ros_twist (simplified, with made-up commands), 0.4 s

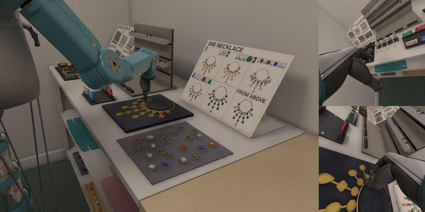R 549 -243 32, 0 0 -100, 86 50 0, 13, tips 15 27 124, 15 66 125, 7 44 68. L 372 283 238, 0 0 -100, -100 0 0, 96, tips 15 12 123, 21 -106 124, 4 -106 125. Base. Camera -297 -807 418, 80 47 -39, 51 -86 0

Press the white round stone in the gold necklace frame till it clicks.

right_twist: {linear: {x: 0.044, y: 0.027, z: 0.023}, angular: {x: 0.00, y: 0.00, z: 0.00}}
right_gripper: {position: 0.014}
right_thumb: {thumb_x: -0.001, thumb_y: 0.004, thumb_z: 0.000}
right_index: {index_x: 0.001, index_y: -0.002, index_z: 0.000}
right_middle: {middle_x: 0.000, middle_y: -0.001, middle_z: 0.005}
left_twist: {linear: {x: 0.000, y: 0.000, z: 0.000}, angular: {x: 0.00, y: 0.00, z: 0.00}}
left_gripper: {position: 0.096}
left_thumb: {thumb_x: 0.000, thumb_y: 0.000, thumb_z: 0.000}
left_index: {index_x: 0.000, index_y: 0.000, index_z: 0.000}
left_middle: {middle_x: 0.000, middle_y: 0.000, middle_z: 0.000}
cmd_vel: {linear: {x: 0.000, y: 0.000}, angular: {z: 0.000}}
